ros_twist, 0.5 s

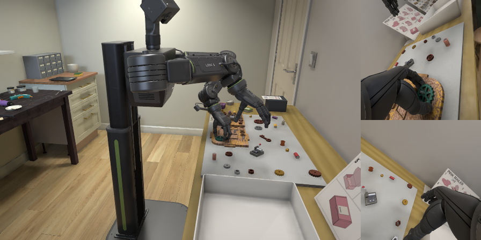R 459 -284 1018, 0 1 -100, 98 -20 0, 81, tips 13 -10 103, 18 89 104, 3 90 105, -11 90 102, -24 88 86. L 364 -61 855, 0 0 -100, -78 63 0, 39, tips 12 -12 105, 20 -63 106, 6 -64 104, -9 -36 47, -18 -35 43. Base. Camera 348 -1101 1314, -15 93 -35, 99 16 0

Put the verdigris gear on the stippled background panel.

right_twist: {linear: {x: 0.000, y: 0.000, z: 0.000}, angular: {x: 0.00, y: 0.00, z: 0.00}}
right_gripper: {position: 0.081}
right_thumb: {thumb_x: 0.000, thumb_y: 0.000, thumb_z: 0.000}
right_index: {index_x: 0.000, index_y: 0.000, index_z: 0.000}
right_middle: {middle_x: 0.000, middle_y: 0.000, middle_z: 0.000}
right_ring: {ring_x: 0.000, ring_y: 0.000, ring_z: 0.000}
right_little: {little_x: 0.000, little_y: 0.000, little_z: 0.000}
left_twist: {linear: {x: 0.038, y: 0.055, z: 0.059}, angular: {x: 0.00, y: 0.00, z: -0.15}}
left_gripper: {position: 0.059}
left_thumb: {thumb_x: 0.001, thumb_y: 0.019, thumb_z: 0.000}
left_index: {index_x: 0.000, index_y: -0.027, index_z: -0.002}
left_middle: {middle_x: 0.000, middle_y: -0.022, middle_z: 0.002}
left_ring: {ring_x: 0.001, ring_y: 0.003, ring_z: 0.005}
left_little: {little_x: -0.001, little_y: 0.000, little_z: 0.002}
cmd_vel: {linear: {x: 0.000, y: 0.000}, angular: {z: 0.000}}
